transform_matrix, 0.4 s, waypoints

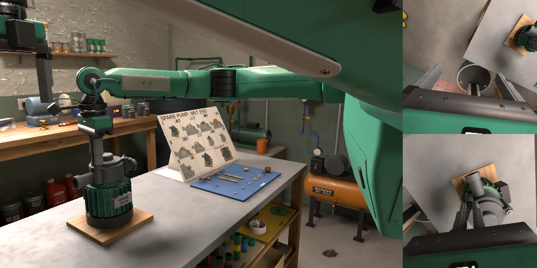R 742 -79 1036, 1 1 -100, 89 -46 0, 12. L 657 194 1225, 0 0 -100, 0 -100 0, 110. Base. Camera 229 518 1265, 33 -92 -21, -94 -34 -1
right matrix: 0.458 0.889 0.006 0.742 0.889 -0.458 0.006 -0.079 0.008 0.003 -1.000 1.036; gripper: 0.012
left matrix: 1.000 0.001 -0.002 0.657 0.001 -1.000 0.000 0.194 -0.002 0.000 -1.000 1.225; gripper: 0.110
base: 0.000 0.000 0.000

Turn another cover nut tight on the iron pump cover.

right matrix: 0.469 0.883 0.005 0.743 0.883 -0.469 0.005 -0.080 0.007 0.002 -1.000 1.036; gripper: 0.022
left matrix: 1.000 0.001 -0.001 0.657 0.001 -1.000 0.001 0.194 -0.001 -0.001 -1.000 1.225
